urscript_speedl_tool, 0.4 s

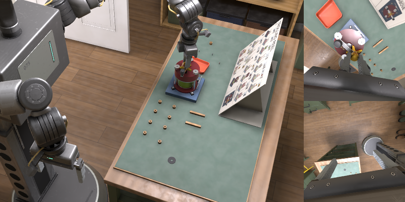R -233 960 570, 0 100 0, -96 0 27, 110. L 170 1213 1272, 0 100 0, 21 0 -98, 22. Base. Camera 1418, 1 76 65, 100 -2 0

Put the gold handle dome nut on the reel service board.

speedl(in_tool([0.000, 0.000, 0.000, 0.00, 0.00, 0.00]), a=5) # right
rq_move(0) # right
speedl(in_tool([-0.005, 0.001, -0.042, 0.00, 0.00, 0.01]), a=5) # left
rq_move(225) # left
set_base([0.000, 0.000, 0.000])
